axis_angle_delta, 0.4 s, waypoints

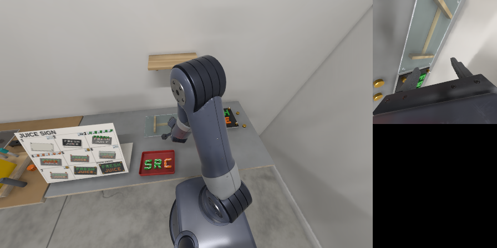R 507 136 136, 81 1 -59, 44 65 62, 80. Base. Head -8 52. Camera 15 144 749, 61 -9 -79, -14 -99 0

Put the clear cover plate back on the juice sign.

position: -2.0 5.2 0.4; rotation: 0.81 -0.32 -0.50 26.2
base: 0.0 0.0 0.0
head: 0.1 0.0
